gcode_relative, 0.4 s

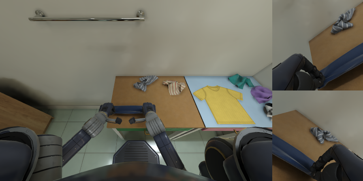R 351 -57 851, 16 5 -99, 99 -1 16, 0, tips 16 39 125, 25 48 125, 8 49 125, -10 43 56, -22 42 51. L 349 162 850, 16 -5 -99, -99 -2 -16, 0, tips 16 -44 124, 25 -48 125, 8 -48 125, -10 -43 56, -22 -42 51. Base. Head 0 54. Camera 104 1 1448, 58 0 -81, 0 -100 0

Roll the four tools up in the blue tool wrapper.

T1 G91 G1 X-9.4 Y-0.8 Z-16.1 A-0.1 B-3.4 C0.1 S0.0
T2 G91 G1 X-10.0 Y0.9 Z-16.6 A0.1 B-3.5 C0.0 S0.5
